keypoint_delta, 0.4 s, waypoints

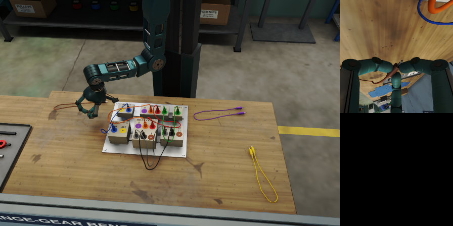R -376 953 774, -44 84 -31, -38 -49 -78, 12, tips 0 -17 136, 13 7 135, -11 6 135. Base. Camera 1866, 0 77 63, 100 0 0

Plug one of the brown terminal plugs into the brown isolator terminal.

R497496478471478486470485520t500506497i496494496m502497498
